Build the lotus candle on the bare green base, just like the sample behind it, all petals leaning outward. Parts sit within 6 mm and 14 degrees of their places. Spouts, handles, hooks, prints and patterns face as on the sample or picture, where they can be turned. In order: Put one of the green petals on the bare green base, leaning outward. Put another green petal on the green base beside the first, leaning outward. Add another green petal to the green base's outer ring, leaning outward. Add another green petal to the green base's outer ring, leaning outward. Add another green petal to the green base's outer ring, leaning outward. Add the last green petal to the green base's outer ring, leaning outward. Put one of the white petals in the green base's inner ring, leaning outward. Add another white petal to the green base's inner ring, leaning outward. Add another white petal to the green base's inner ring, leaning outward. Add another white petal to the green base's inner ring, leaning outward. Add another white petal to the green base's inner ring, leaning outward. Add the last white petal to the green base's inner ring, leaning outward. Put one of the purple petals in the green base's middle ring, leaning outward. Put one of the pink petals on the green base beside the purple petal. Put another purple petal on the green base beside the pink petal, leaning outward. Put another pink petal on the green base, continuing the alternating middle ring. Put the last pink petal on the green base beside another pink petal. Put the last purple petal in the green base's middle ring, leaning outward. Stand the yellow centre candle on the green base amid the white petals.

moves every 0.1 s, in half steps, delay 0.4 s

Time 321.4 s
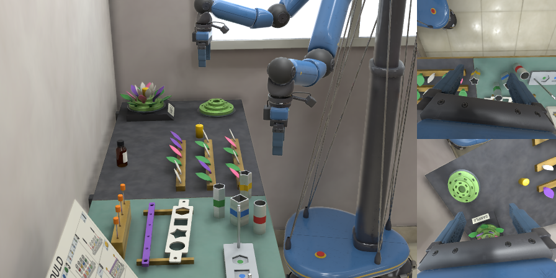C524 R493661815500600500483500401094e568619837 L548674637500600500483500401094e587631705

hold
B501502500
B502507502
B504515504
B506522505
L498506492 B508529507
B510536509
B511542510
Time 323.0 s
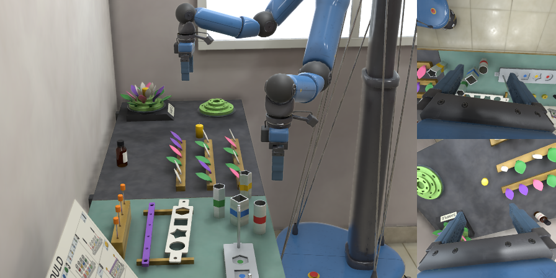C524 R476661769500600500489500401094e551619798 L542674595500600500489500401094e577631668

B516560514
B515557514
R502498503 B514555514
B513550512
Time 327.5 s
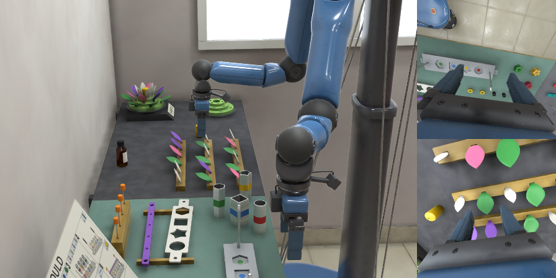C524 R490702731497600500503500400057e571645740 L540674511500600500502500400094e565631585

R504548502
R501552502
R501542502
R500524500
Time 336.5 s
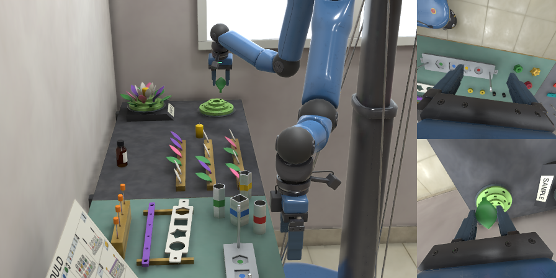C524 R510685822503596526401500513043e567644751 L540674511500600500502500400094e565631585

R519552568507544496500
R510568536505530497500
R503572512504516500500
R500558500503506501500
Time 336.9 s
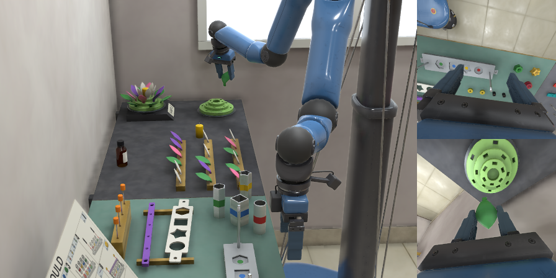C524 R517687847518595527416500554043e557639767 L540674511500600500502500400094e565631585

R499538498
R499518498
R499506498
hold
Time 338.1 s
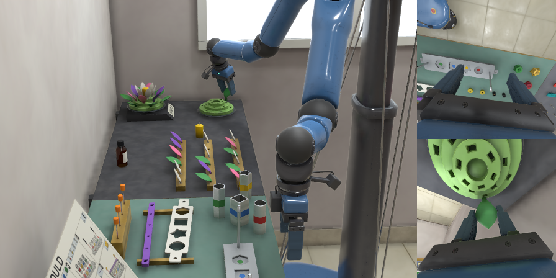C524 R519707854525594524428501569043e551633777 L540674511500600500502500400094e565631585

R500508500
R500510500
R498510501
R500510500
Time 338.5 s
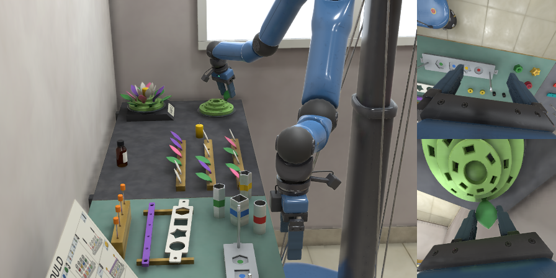C524 R519709854524594524428501569043e550632779 L540674511500600500502500400094e565631585

R500512500498498501500
R500514500497500502500
R499516498497500502500
R499518498
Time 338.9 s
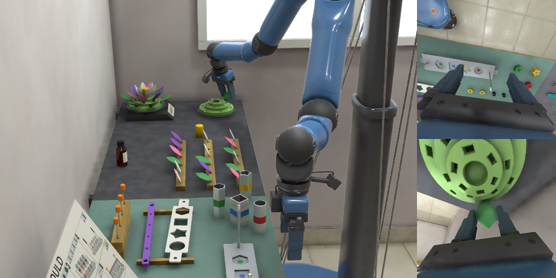C524 R519711854525594524428501569043e550632779 L540674511500600500502500400094e565631585

R498518497
R498516497494500506500
R498512497491500508500
R499510498489500509500
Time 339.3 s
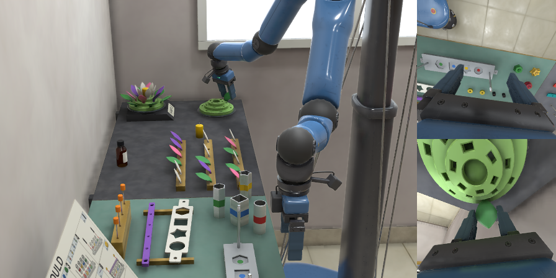C524 R519712855524594524428501569043e550631780 L540674511500600500502500400094e565631585

R499510498489500509500
hold
hold
hold
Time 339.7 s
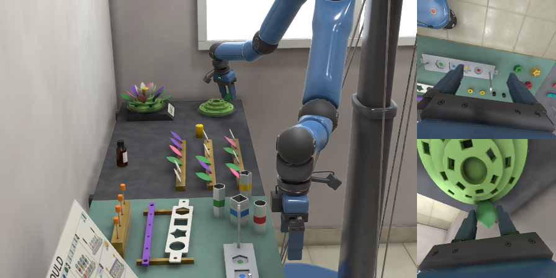C524 R519713855521596520428501569043e550631781 L540674511500600500502500400094e565631585

R500506500492500507500
R502506503487500513510
R502504503488500512500
R501502502494500506500
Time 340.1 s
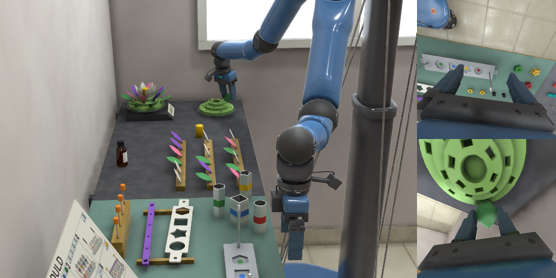C524 R520713855518597517428501569043e551630783 L540674511500600500502500400094e565631585

hold
hold
hold
hold
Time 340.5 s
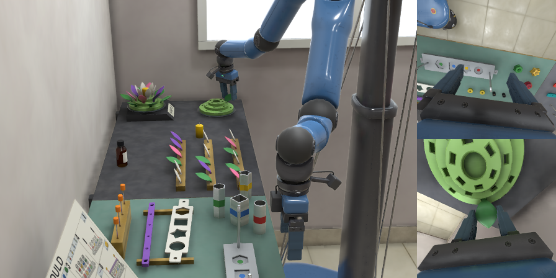C524 R520714856511599510428501569043e552629785 L540674511500600500502500400094e565631585

hold
hold
hold
hold
R503502501
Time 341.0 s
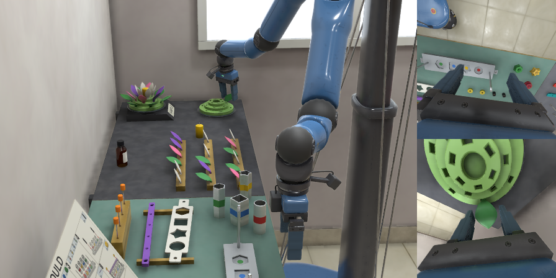C524 R520714856511599510428501569053e552629785 L540674511500600500502500400094e565631585

hold
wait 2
R500482500
R500460500500500500504
R499434498
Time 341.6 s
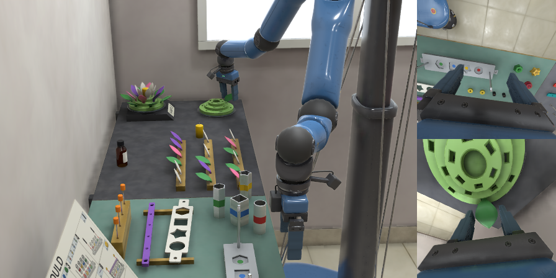C524 R520714856511599510428501569053e552629786 L540674511500600500502500400094e565631585

R501414497500498500500
R500410484500488500500
R500420465500476500500
R498444434499462498500
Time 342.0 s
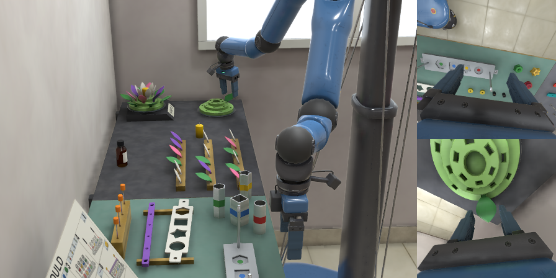C524 R520708856511599510428501569053e553630784 L540674511500600500502500400094e565631585

R497466404499452498500
R495486386499446498500
R496496379500444500500
R495500378500444500500
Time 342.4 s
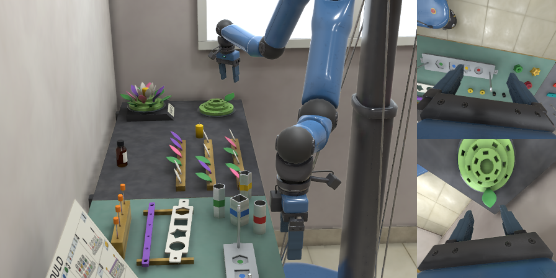C524 R520690851509599512419500559057e556635777 L540674511500600500502500400094e565631585

R495502378497444499500
R496504379497444499500
R496502379500442500500
R493502379500442500500
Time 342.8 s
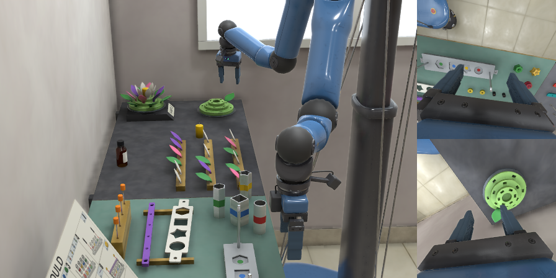C524 R519686826504599515403500522057e565643759 L540674511500600500502500400094e565631585

R494502376498444501500
R495502378498444501500
R495502378498444501500
R495502378498444501500
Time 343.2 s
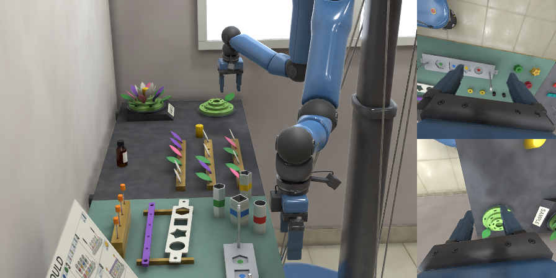C524 R518686799498599516402501480057e577646742 L540674511500600500502500400094e565631585

R497502377497444499500
R497502377499442498500
R495502375498442501500
R494502376498444501500
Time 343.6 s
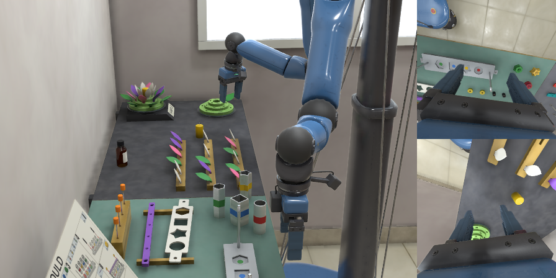C524 R517686772491599513419501441057e592644734 L540674511500600500502500400094e565631585

R495504378497444499500
R496516379497444499500
R496530388498448501500
R499548419498454501500
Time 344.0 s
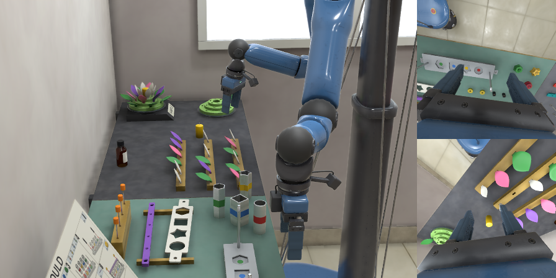C524 R516686746487599509451501413057e602643740 L540674511500600500502500400094e565631585

R499562452497462499500
R498558478497476499500
R500542493498490501500
R501522497498496501500
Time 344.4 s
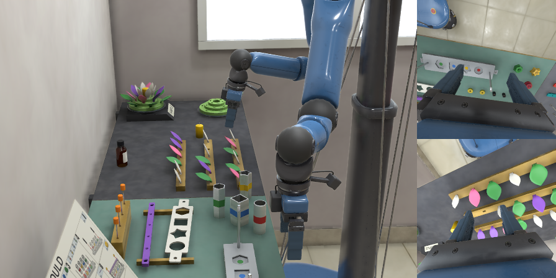C524 R515691721484599503489502401057e599643748 L540674511500600500502500400094e565631585

R500508500
hold
hold
R500516500500502500500
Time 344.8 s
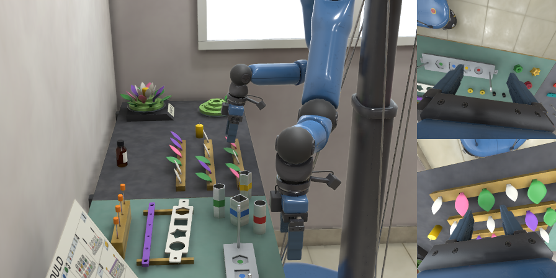C524 R515702717484599500504501400057e598643749 L540674511500600500502500400094e565631585

R502534499
R501546497
R500550500
R500540500498502501500
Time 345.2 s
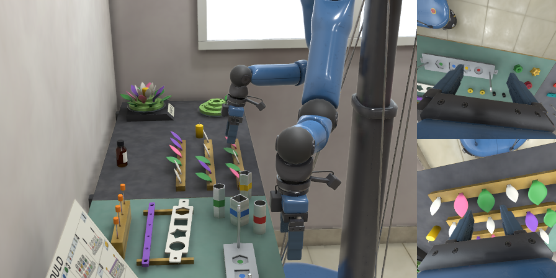C524 R515703717484599500504500400057e598643749 L540674511500600500502500400094e565631585

R500524500
R500510500500500500500
hold
hold
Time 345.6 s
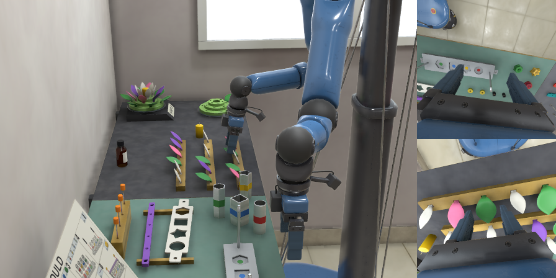C524 R515713717484599500503500400057e597643748 L540674511500600500502500400094e565631585

R501500502500500500494
hold
hold
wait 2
R500498500500500500493
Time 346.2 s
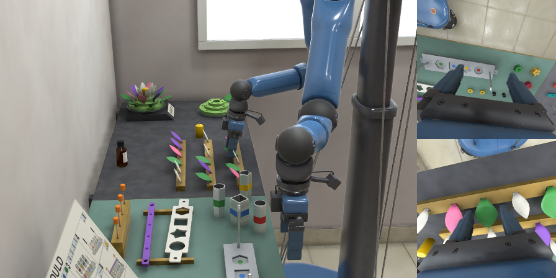C524 R515715717484599500503500400057e597644748 L540674511500600500502500400094e565631585

hold
R500500500
R500500500500500500494
hold
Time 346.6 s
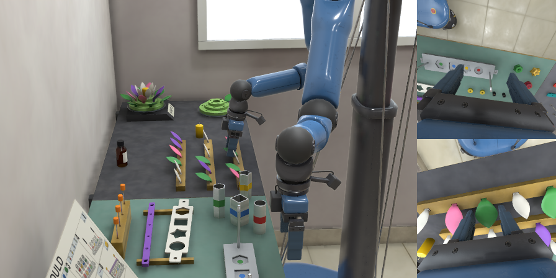C524 R515715717484599500503500400045e597644748 L540674511500600500502500400094e565631585

hold
hold
R500500500500500500494
R500498500
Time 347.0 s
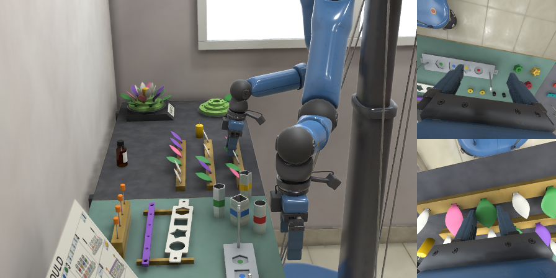C524 R515715717484599500503500400043e597644748 L540674511500600500502500400094e565631585

R500486500
R500470500
R500446500
R501422502500502500500
R500408507499510503500
R494408517500520504500
R486426548500524504500
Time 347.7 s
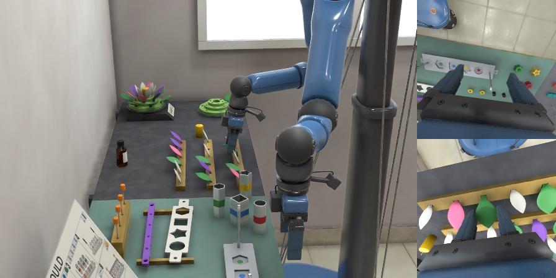C524 R515710717484599500503500400043e597643749 L540674511500600500502500400094e565631585

R480448579501526506500
R475472603501528506500
R473488616504530507500
R473496623504530507500
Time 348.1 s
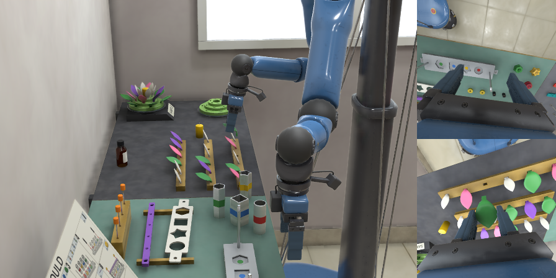C524 R514691720482598501493500400043e599643749 L540674511500600500502500400094e565631585

R474500625504530507500
R477502625504530507500
R477500625507530508500
R479500626507530508500
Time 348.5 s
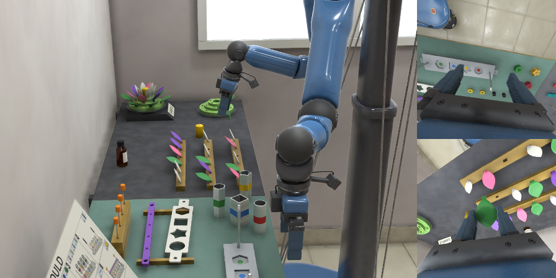C524 R509685742478597506472499404043e601643742 L540674511500600500502500400094e565631585

R482500627506530506500
R484500626506532506500
R485500628506532506500
R488500628506530506500
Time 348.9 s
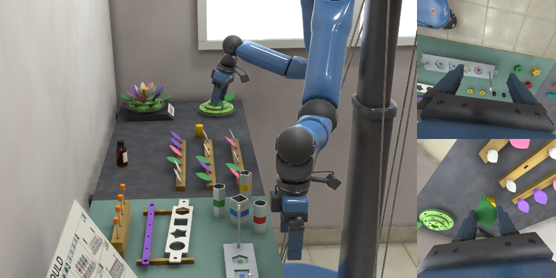C524 R504685770475596513452499413043e594644736 L540674511500600500502500400094e565631585

R491500626508530505500
R494498627508530505500
R495498629508530505500
R497500628507530503500
